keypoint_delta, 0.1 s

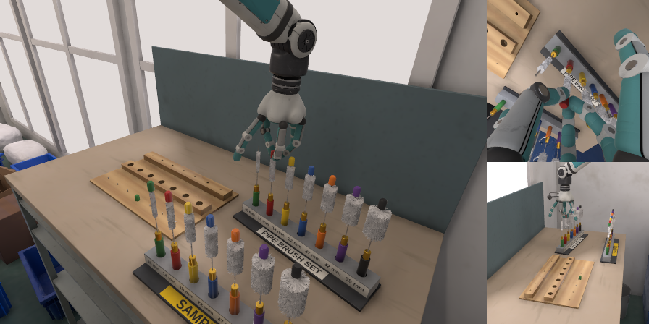R 83 301 609, -6 100 2, 58 5 -82, 4, tips 0 -10 145, 89 -29 145, 3 7 143, -6 10 146, -89 -29 145. Base. Camera 517, 1 47 88, 100 -2 0

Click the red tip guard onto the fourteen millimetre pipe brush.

R499502499496500504501501496t500524482i500500500m491484488r513480484l500500500 B500500500
